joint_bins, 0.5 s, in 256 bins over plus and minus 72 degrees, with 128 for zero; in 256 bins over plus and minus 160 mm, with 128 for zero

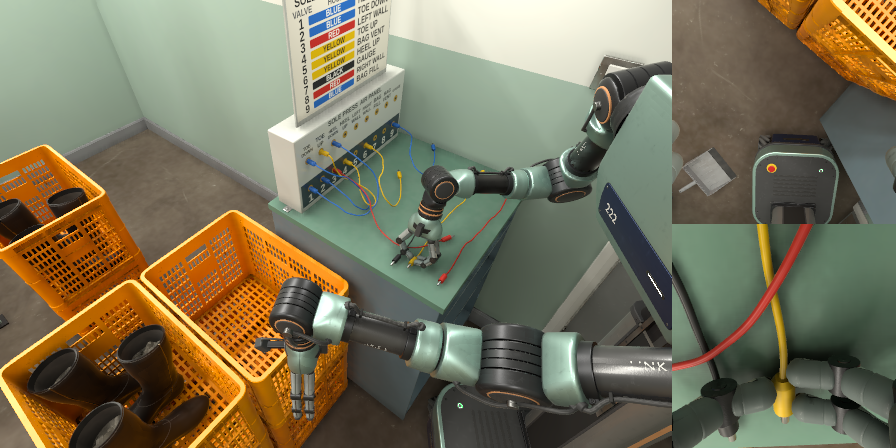R joints -15 26 115 38 -86 -135, 375 -273 3, 15 25 -96, -83 55 1, 6, tips 0 -13 130, 12 10 130, -12 12 131. L joints 44 -17 55 -12 -99 100, 615 83 86, 0 0 -100, 0 -100 0, 126, tips 0 75 145, 12 -74 147, -12 -74 147. Torso joints 811. Base. Camera 528 388 823, 6 -69 -72, -100 -7 -2

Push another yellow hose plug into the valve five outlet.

126 141 139 138 125 141 0 128 125 131 128 131 130 128 131 130 128 128 128 128 128 128 255 128 128 128 128 128 128 128 128 128 128 128 128 128
